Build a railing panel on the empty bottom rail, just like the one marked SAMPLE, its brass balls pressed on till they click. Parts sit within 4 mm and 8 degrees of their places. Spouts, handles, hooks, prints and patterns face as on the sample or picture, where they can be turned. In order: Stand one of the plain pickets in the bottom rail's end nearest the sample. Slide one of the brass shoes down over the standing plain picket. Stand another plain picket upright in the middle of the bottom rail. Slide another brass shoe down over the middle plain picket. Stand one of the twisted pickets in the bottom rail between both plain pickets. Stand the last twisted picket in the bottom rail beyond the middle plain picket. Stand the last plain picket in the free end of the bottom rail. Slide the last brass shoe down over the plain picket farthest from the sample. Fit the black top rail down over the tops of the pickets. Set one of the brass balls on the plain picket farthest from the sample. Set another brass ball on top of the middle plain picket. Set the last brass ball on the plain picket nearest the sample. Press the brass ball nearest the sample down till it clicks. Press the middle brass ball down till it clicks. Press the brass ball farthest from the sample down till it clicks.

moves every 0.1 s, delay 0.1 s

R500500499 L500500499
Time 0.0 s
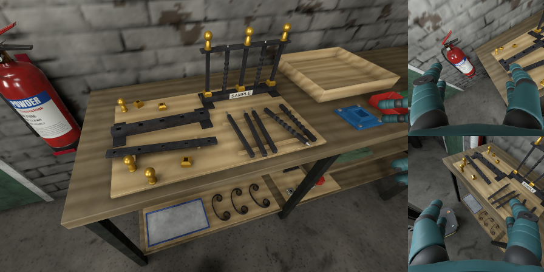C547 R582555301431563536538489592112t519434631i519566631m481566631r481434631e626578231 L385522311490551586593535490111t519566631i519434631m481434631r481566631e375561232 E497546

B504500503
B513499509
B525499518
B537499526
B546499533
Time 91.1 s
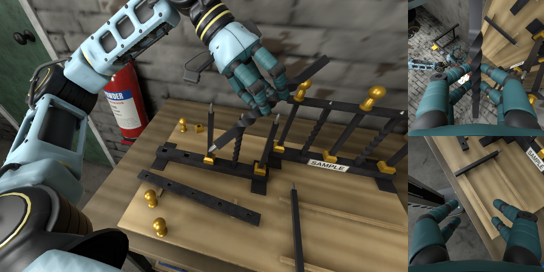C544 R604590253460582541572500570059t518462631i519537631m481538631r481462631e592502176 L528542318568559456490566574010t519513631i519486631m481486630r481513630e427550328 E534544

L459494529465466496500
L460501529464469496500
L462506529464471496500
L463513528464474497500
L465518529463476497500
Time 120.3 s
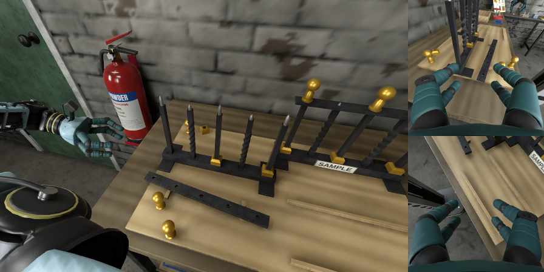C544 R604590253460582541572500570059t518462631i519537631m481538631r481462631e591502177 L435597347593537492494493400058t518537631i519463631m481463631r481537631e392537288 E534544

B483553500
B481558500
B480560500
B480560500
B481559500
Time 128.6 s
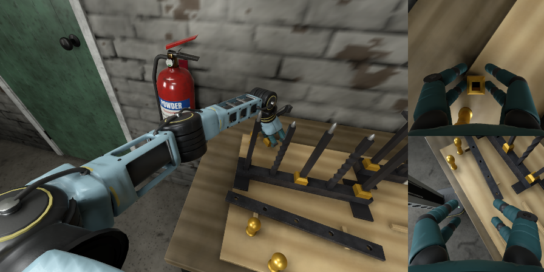C544 R604590253460582541572500570059t518462631i519537631m481538631r481462631e591502176 L572629381543589514531500405028t518522631i519478631m481476631r481524631e491570322 E534544

Lt500492498i500512496m500514496r500486496
Lt500494498
hold
Li500502499m500512496r500488496
L498500499500501500500t500505502i500491503m500503500r500497500
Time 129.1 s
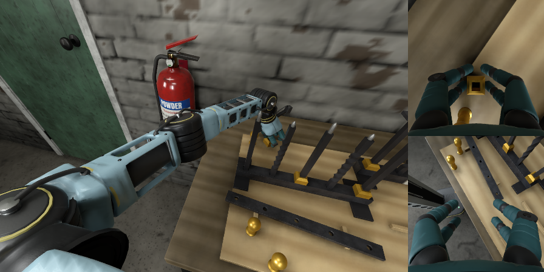C544 R604590253460582541572500570059t518462631i519537631m481538631r481462631e591502176 L572629381543589514531500405009t518515628i519489627m481477631r481523631e491570322 E534544

Li500491504r500496500
Lt500505502m500504500
Lt500502501m500505500r500494500
Lm500506500
L498496499m500507499r500493499
L498488499
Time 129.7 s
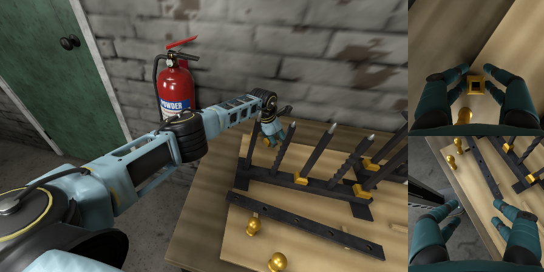C544 R604590253460582541572500570059t518462631i519537631m481538631r481462631e591502176 L572629381543589514530500405023t518520631i519481631m481477632r481523632e492570322 E534544

L498476499500502497500m500508498r500493498
L498463497498507493500m500509498r500492498
L496450493497513489500r500491498
L495438486496518485500m500510498
L493430480496519484500m500510497r500490497
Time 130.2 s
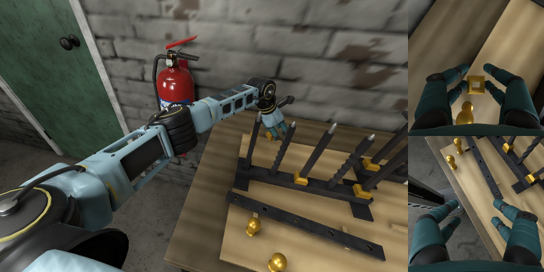C544 R604590253460582541572500570059t518462631i519537631m481538631r481462631e591502176 L572617379550586508522496403023t518520631i519480631m481477632r481523632e486569325 E534544

L492426475496519485500m500511497
L490425471497518487500r500489497
L488426467498517489500m500512496
L484427464499516491500r500488496
L481429462500514492500m500513496
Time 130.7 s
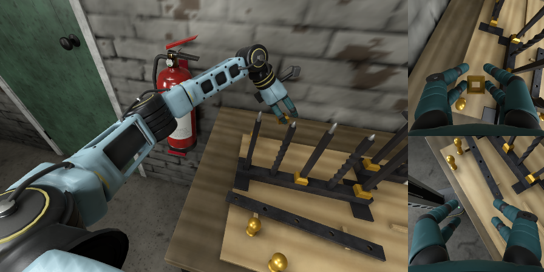C544 R604590253460582541572500570059t518462631i519537631m481538631r481462631e591502176 L569585367566574489494491401023t518520631i519480631m481477632r481523632e471564332 E534544

L476432460501513494500m500513496r500487496
L471435459502513496500m500513495
L463441458503512500500m500514495r500486496
L455448458505512504500r500486495
L450463461507510511500
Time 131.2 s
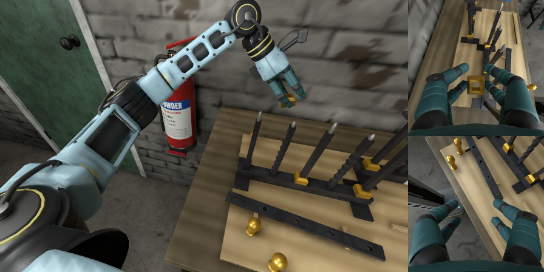C544 R604590253460582541572500570059t518462631i519537631m481538631r481462631e591502176 L557559351566572481477495403023t518520631i519480631m481478631r481523632e460558334 E534544

L449482467509507517500m500515495r500485495
L458500476509504521500
L472511486508501520500m500516495r500484495
L486513494505500516500
L494509498m500517494r500483494
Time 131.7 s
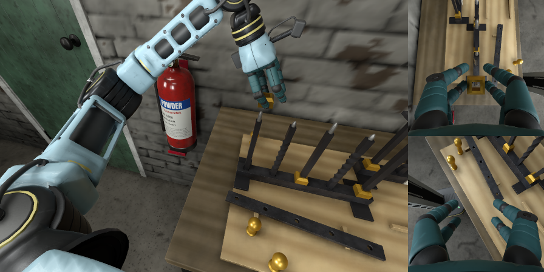C544 R604590253460582541572500570059t518462631i519537631m481538631r481462631e592502176 L542558342546588487472500404023t518520631i519480631m481478631r481523632e455553334 E534544

hold
Lr500482494
Lm500518494
hold
Lr500481493
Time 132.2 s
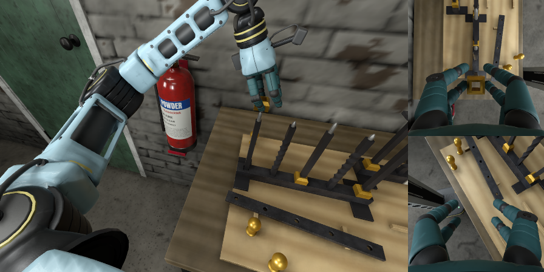C544 R604590253460582541572500570059t518462631i519537631m481538631r481462631e592502176 L541559342543589487472500404023t518520631i519480631m481478631r481522631e455552334 E534544

L500503499m500519493
L501506498r500480493
L500510498500500501500m500520493
L499511499
L499513499m500521493r500479493
L499516499r500479492
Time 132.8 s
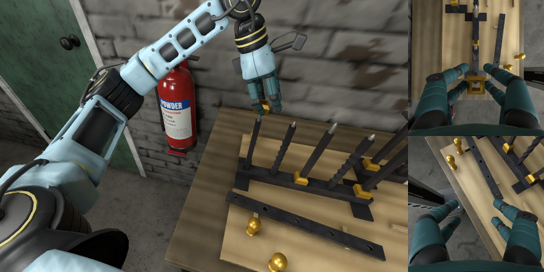C544 R604590253460582541572500570059t518462631i519537631m481538631r481462631e592502176 L542562342542590488472500404023t518520631i519480631m481478631r481522631e455554334 E534544

L499518499m500521492r500478492
L499518499m500522492
L499516499
L499513499r500477492
L498508499m500523491
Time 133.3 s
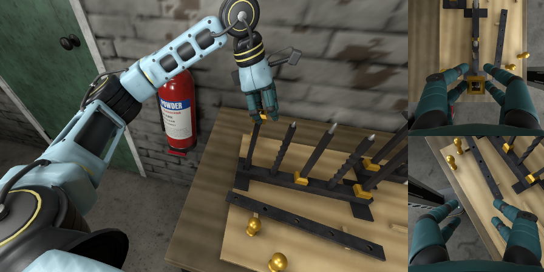C544 R604590253460582541572500570059t518462631i519537631m481538631r481462631e592502176 L542569342542590487472500404023t518520631i519480631m481478631r481522631e453557334 E534544

Lr500477491
Lr500476491
Lm500524491
hold
Lm500525491r500475490
hold
Lm500525490
L500499499m500526490r500474490
hold
Lm500526489r500474489
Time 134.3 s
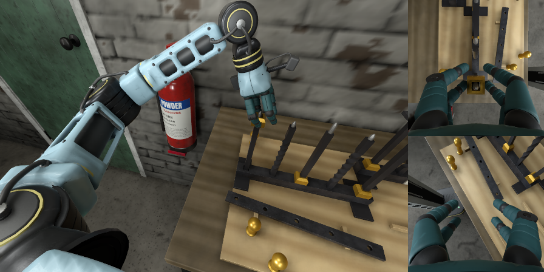C544 R604590253460582541572500570059t518462631i519537631m481538631r481462631e592502176 L542571342542590487472500404023t518520631i519480631m481478632r481522632e452558334 E534544

Lr500473489
Lm500527489
hold
Lr500472488
L499501499m500528488
L499507499500499498500
L498514500499499496500r500471488
L497521500497500491500m500529488
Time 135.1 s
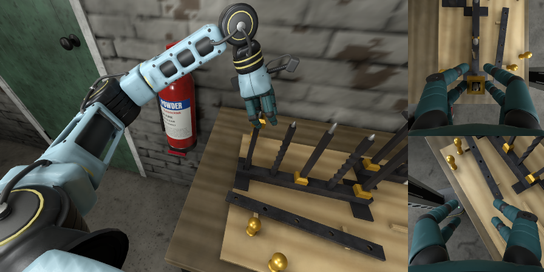C544 R604590253460582541572500570059t518462631i519537631m481538631r481462631e592502176 L542573342544589487473500404023t518520631i519480631m481478632r481522631e451559334 E534544

L495526500496500486500m500529487
L494530500495500482500r500471487
L493532501494500479500m500530487r500470487
L493534501494500478500
L494534501494500477500m500530486
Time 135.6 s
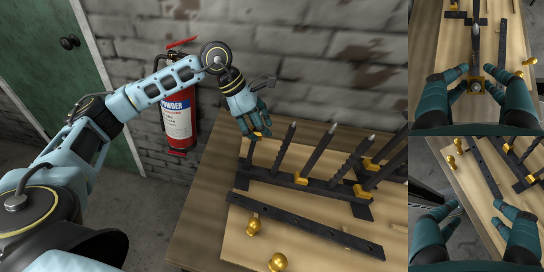C544 R604590253460582541572500570059t518462631i519537631m481538631r481462631e592502176 L541584342561577482473499404023t518520631i519480631m481478632r481522631e441567331 E534544

L495534500494500479500r500470486
L495535500495500482500m500531486r500469486
L496538500497500488500
L498541500m500531485
L499544500m500532485
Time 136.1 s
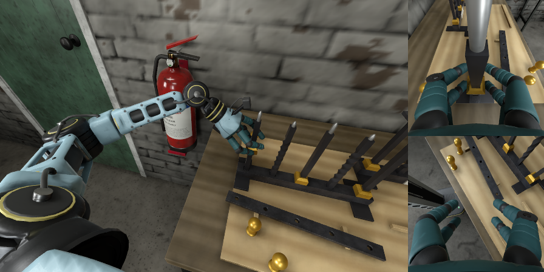C544 R604590253460582541572500570059t518462631i519537631m481538631r481462631e592502176 L540598342578558477472500404023t518520631i519480631m481478632r481522631e428577324 E534544

L500544499r500468485
L500541499
L499535499
L499527498m500533484
L499519498r500467484
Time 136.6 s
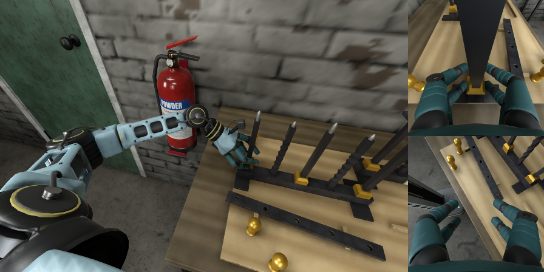C544 R604590253460582541572500570059t518462631i519537631m481538631r481462631e592502176 L540616343579557477472500404023t518520631i519480631m481478631r481522631e428583321 E534544

L500511499
L500505499
Lr500466484
Lm500534483
Lr500466483
Lt500503500i500497500m500532484r500468484
Lt500515500i500485500m500521489r500479489
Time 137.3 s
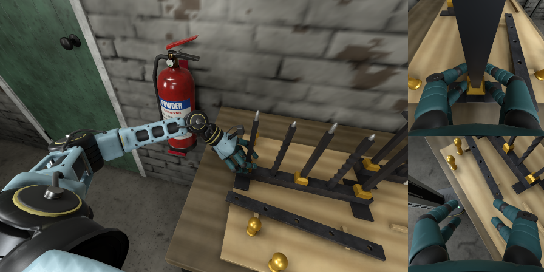C544 R604590253460582541572500570059t518462631i519537631m481538631r481462631e592502176 L540619343579558477472500404023t518520631i519480631m481478631r481522631e428584321 E534544

L500500499t500517500i500482500m500516491r500484491
Lm500513492r500487492
Lm500510494r500490494
Li500497500m500508496r500492496
Lm500505498r500495498
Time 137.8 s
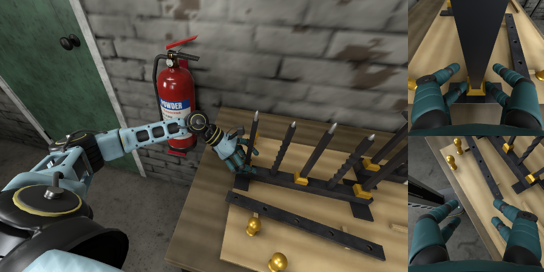C544 R604590253460582541572500570059t518462631i519537631m481538631r481462631e592502176 L540619342579557477472500404057t518537631i519463631m481477628r481523628e428584321 E534544

L492497501m500503499r500497499
L485494503m500500499r500499500
L477491505m500498501r500502501
L471489507m500495501r500505501
L467488507500500501500m500493502r500508502
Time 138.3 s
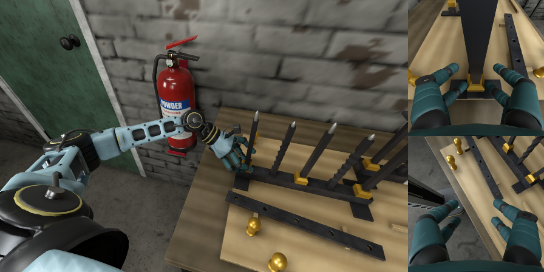C544 R604590253460582541572500570059t518462631i519537631m481538631r481462631e592502176 L536617344579557477472500404058t518537631i519463631m481475629r481524629e423582320 E534544

L465487506501500503500m500489502r500511502
L463484494502501508500m500490502r500510502
L462480478504502513500r500507501
L467479461506503517500
L475480449507503519500r500502500
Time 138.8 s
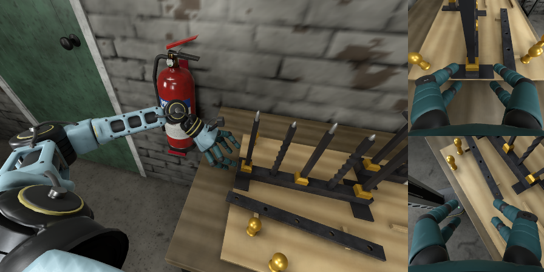C544 R604590253460582541572500570059t518462631i519537631m481538631r481462631e592502176 L521611342573565479472500404058t518537631i519463631m481464631r481536631e413570316 E534544

L485485452506502518500m500499500
L492490463505502515500
L497494478503502511500
hold
hold
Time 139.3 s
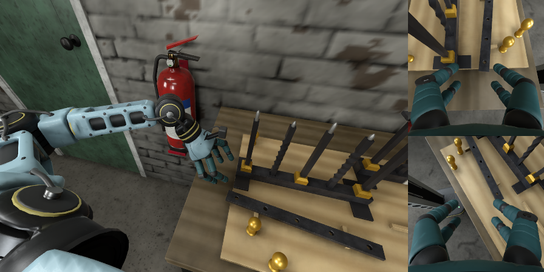C544 R604590253460582541572500570059t518462631i519537631m481538631r481462631e592502177 L516606327557580483469501405058t518537631i519463631m481463631r481537631e411566316 E534544

L499499498
hold
hold
R499499499 L499499499
R500495499e501496501 L500495499e500496500
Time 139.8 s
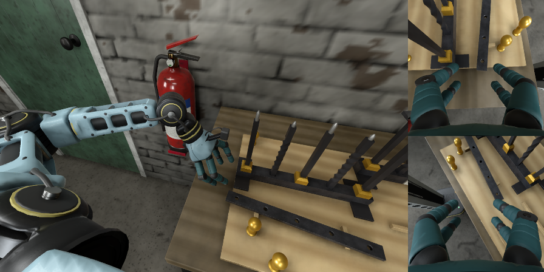C544 R604590253460582541572500570059t518462631i519537631m481538631r481462631e592502177 L516606327556581482468501405058t518537631i519463631m481463631r481537631e411566316 E534544

R499489499e501490501 L500489499e500489500
R499481499e501482501 L500481499e500481500
R499474499e500476501 L499474499e500476500
R499468499e498472500 L499468499e500473500
R500467499e498471500 L499467499e500472500
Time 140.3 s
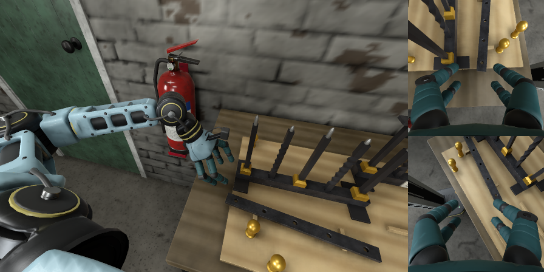C544 R604590253460582541572500570059t518462631i519537631m481538631r481462631e592502176 L516606327556581482468501405058t518537631i519463631m481463631r481537631e411566316 E534544

R500469499e499471500 L499469499e500472500
R500471499e500472501 L500471499e500472500
R500472499e500472501 L500472499e500473500
R499472499e500473500 L500472499e500473500
R499472499e500473500 L499472499e500474500
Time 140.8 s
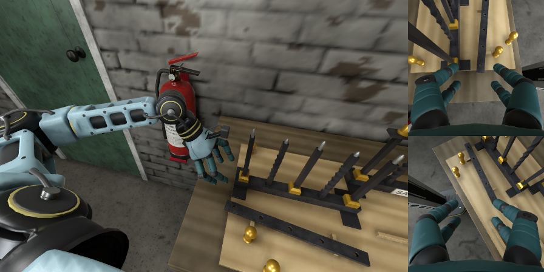C544 R605588253460582541572500570059t518462631i519537631m481538631r481462631e591500176 L516605327556581482468501405058t518537631i519463631m481463631r481537631e411564316 E534544

R499474499e501474500 L499473499e500474500
R499474499e501474501 L499474499e500474500
R499473499e501474501 L500473500e500474500
R500473499e501473501 L500473500e500474500
R500473499e501473500 L500473499e500473500
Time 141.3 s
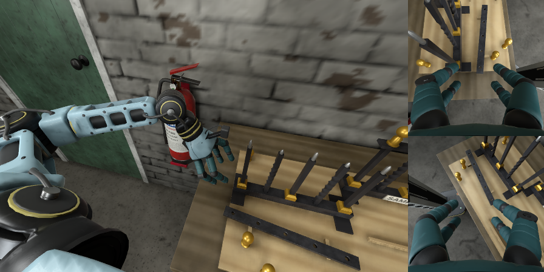C544 R604588253460582541572500570059t518462631i519537631m481538631r481462631e591502176 L516605327556581482468501405058t518537631i519463631m481463631r481537631e411565316 E534544

R500473499e501473501 L499473499e500473500
R499475499e502474501 L499475499e500474500
R499481499e504477502 L499480499e500476499
R499488499e504485501
hold
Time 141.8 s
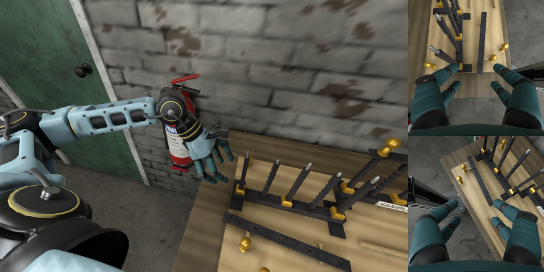C544 R605589253460582541572500570059t518462631i519537631m481538631r481462631e592501177 L516606327556581482468501405058t518537631i519463631m481463631r481537631e411565316 E534544

hold
hold
E499500
E486504
E459513
E425524
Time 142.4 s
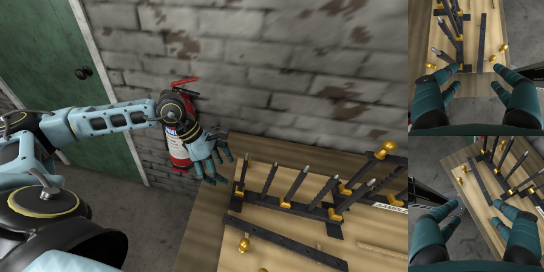C544 R604590256459582540570500572059t518462631i519537631m481538631r481462631e593502179 L513606327556581484471501404058t518537631i519463631m481463631r481537631e409566314 E532544

E396533
E382537
E386536
E409529
R500500498 E444518
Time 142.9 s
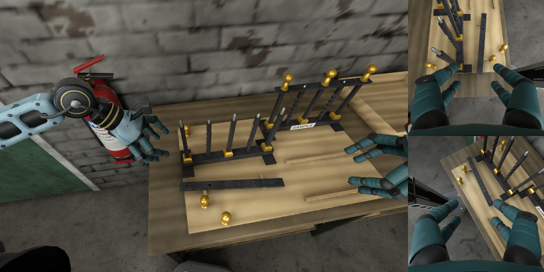C553 R580587301445582517529500596059t518462631i519537631m481538631r481462631e606499228 L467603323557581511518501402058t518537631i519463631m481463631r481537631e380563263 E505553

hold
hold
hold
hold
hold
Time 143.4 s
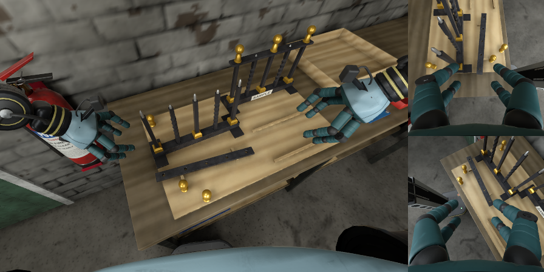C557 R565586316443582506510500599059t518462631i519537631m481538631r481462631e605498249 L450602315554581522537501407058t518537631i519463631m481463631r481537631e376561240 E494556

hold
L506503500499500504500
L514508502497501509500
L530519506495501514500
L544530510494502516500
L555538513495502516500
L560542514496502515500
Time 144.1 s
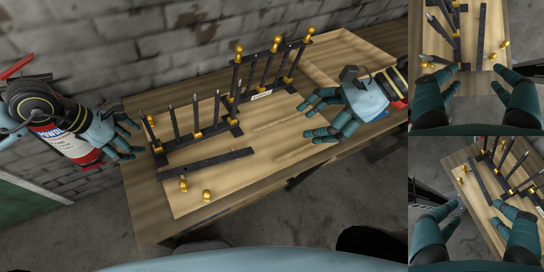C557 R565586316443582506510500599059t518462631i519537631m481538631r481462631e605498249 L459609317542589516535500406058t518537631i519463631m481463631r481537631e385574257 E494556

L562544513496501514500
L561546512496501513500
L560548511496501513500
L559549511497501512500
L557552511497502513500
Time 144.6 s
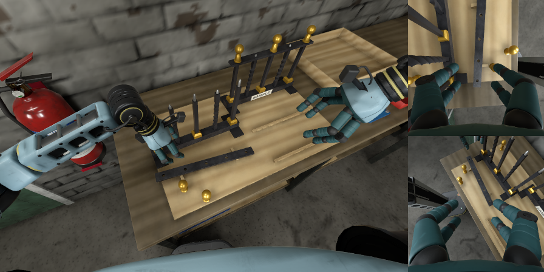C557 R565586315443582506510500599059t518462631i519537631m481538631r481462631e605498249 L483628323525597509533500405058t518537631i519463631m481463631r481537631e409585278 E494556

L554554511497502513500
L547554510496502513500
L538552507496501512500
L525545504497501511500
L514535502498501509500
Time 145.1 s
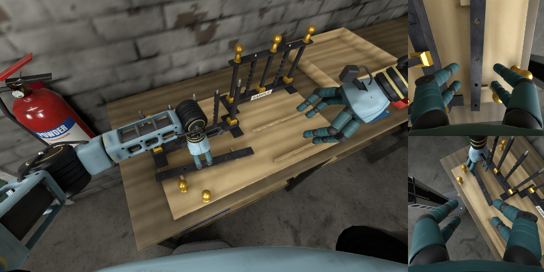C557 R565586315443582506510500599059t518462631i519537631m481538631r481462631e604498248 L502648327508600502530500405058t518537631i519463631m481463631r481537631e431588286 E494556

L505522500
hold
hold
hold
hold
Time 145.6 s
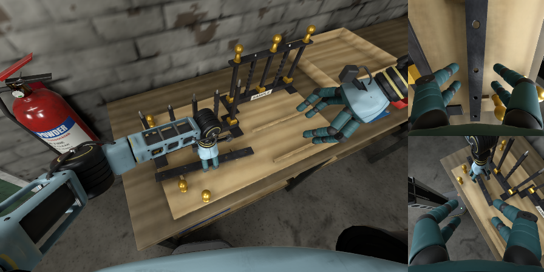C557 R565586315443582506510500599059t518462631i519537631m481538631r481462631e604498248 L505657327500600500529501404058t518537631i519463631m481463631r481537631e441589286 E494556

hold
hold
L499508499t500495500i500505500m500505500r500495500
L499516500499500500500
L498522499t500495500i500505500m500505500r500495500
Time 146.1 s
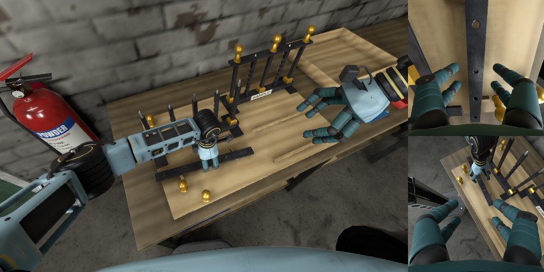C557 R565586315443582506510500599059t518462631i519537631m481538631r481462631e604498248 L505659327500600501529501404054t518535631i519464631m481464631r481536631e441589286 E494556

L499521499t500495500i500505500m500505500r500495500
L498514499t500495500i500505500m500505500r500495500
L499507499t500495500i500505500m500505500r500495500
Lt500495500i500505500m500505500r500495500
Lt500495500i500506500m500505500r500495500
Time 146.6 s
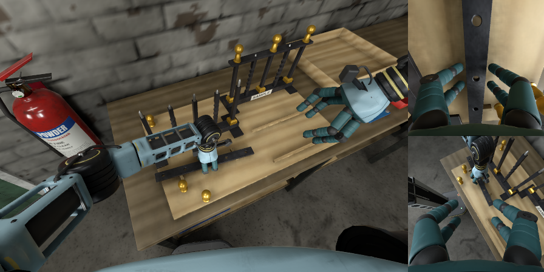C557 R565586315443582506510500599059t518462631i519537631m481538631r481462631e604498248 L505665328500600500529500404040t518528631i519471631m481471631r481529631e444591285 E494556

Lt500495500i500506500m500506500r500494500
Lt500495500i500506500m500506500r500494500
Lt500498500i500506500m500506500r500494500
Li500503499m500502499r500498499
Lt500489496i500518494m500517494r500483494
Lt500479491i500532485m500532485r500469485
Lt500472487i500540477m500540477r500460477
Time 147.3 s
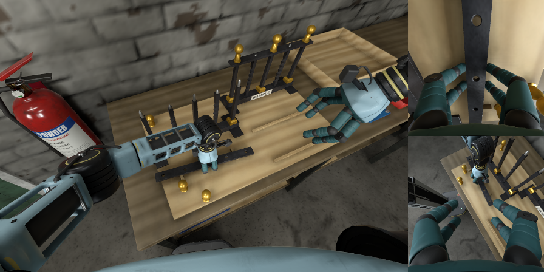C557 R565586315443582506510500599059t518462631i519537631m481538631r481462631e604498248 L505665327500600500529500404027t518522630i519478631m481478631r481522631e444591285 E494556

Lt500474488m500539478r500461478
L499498499
L499496499
L499495499
L499493499e500501499
L499489499
L499483498
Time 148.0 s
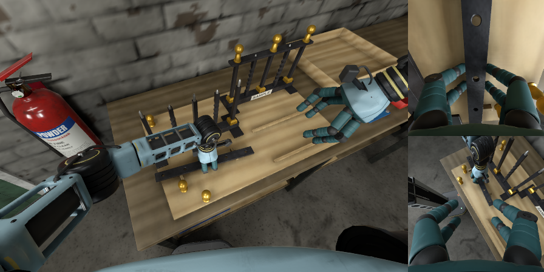C557 R565586315443582506510500599059t518462631i519537631m481538631r481462631e604498248 L505665327500600500529500404027t518521630i519478631m481478631r481521631e444591284 E494556

L500472498
L500457497
L500444497
L500433498
L498427501500501500500
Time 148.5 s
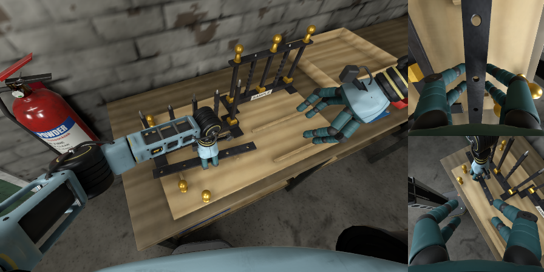C557 R565586315443582506510500599059t518462631i519537631m481538631r481462631e604498248 L505653327500600500530500404027t518521630i519478631m481478631r481521631e440589286 E494556

L497423505e495476513
L495423512500500499500e499474513
L492425519e503471514
L490428526500498500500e504460516
L488432533500498500500e506453517
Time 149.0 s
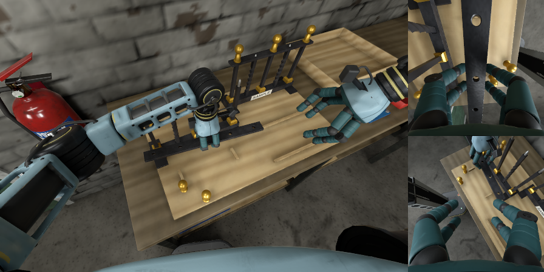C557 R565586315443582506510500599059t518462631i519537631m481538631r481462631e604498248 L504621332501600500529500404027t518521630i519478631m481478631r481521631e438576293 E494556

L487436539500497500500e511452515
L485441545500496500500e518453512
L484452547500495500500
L484466548500494501500
L486484540501494501500
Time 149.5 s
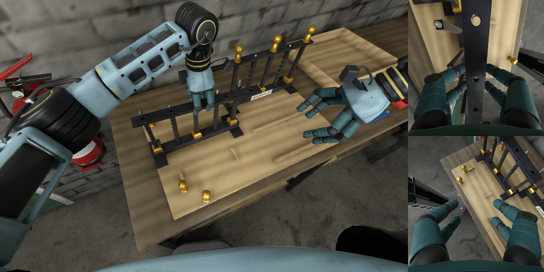C557 R565586315443582506510500599059t518462631i519537631m481538631r481462631e604498248 L499598349501600499534499406027t518521630i519478631m481478631r481521631e445558298 E494556

L489500528501494501500
L493509514501495501500
L495508505
hold
hold
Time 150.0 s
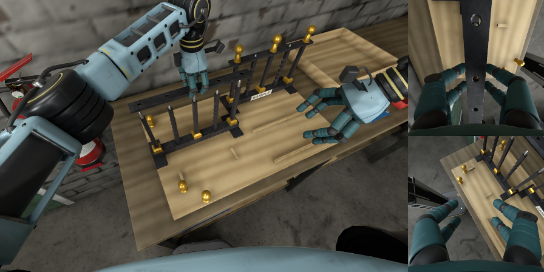C557 R565586315443582506510500599059t518462631i519537631m481538631r481462631e604498248 L496599359500600499541499409027t518521630i519478631m481478631r481521631e451554297 E494556

L499498497501500500500
hold
hold
hold
hold
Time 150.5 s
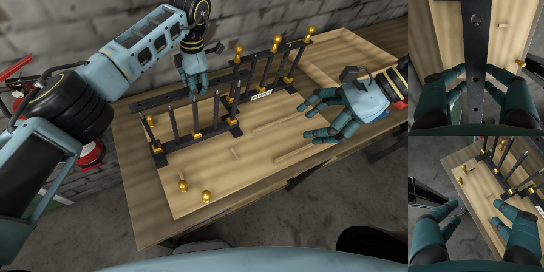C557 R565586315443582506510500599059t518462631i519537631m481538631r481462631e604498248 L496599359500600499541500409027t518521630i519478631m481478631r481521631e451555297 E494556

hold
L498497497
hold
L498498496
L498498497
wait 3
L499500497
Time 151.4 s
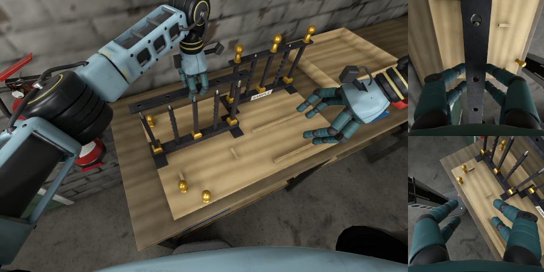C557 R565586315443582506510500599059t518462631i519537631m481538631r481462631e604498248 L495599359500600499541500409027t518521630i519478631m481478631r481521631e450555297 E494556

L499503496
L499506496
L498506496
L498506497
L498505498
